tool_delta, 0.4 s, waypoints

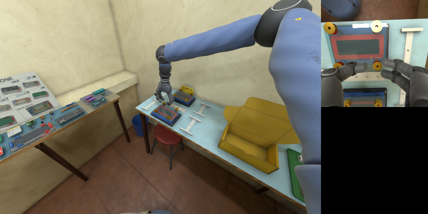R 29 506 655, 0 100 0, -73 0 68, 33, tips 0 -28 159, 15 27 160, -15 27 160. Base. Camera 579, 0 64 76, 100 0 0

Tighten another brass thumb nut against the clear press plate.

R516478495500501403501t500500500i500501500m500500500 B500500500
